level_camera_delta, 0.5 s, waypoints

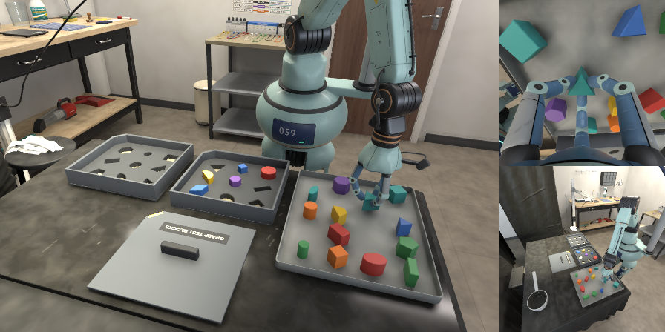R 313 476 667, 0 100 -1, -80 0 -60, 21, tips 0 -19 146, 16 9 146, -16 9 146. Base. Camera 1280, 1 51 86, 100 -3 0

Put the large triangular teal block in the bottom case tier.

R428446530500481500485t500508497i490494495m510494495 B500500500
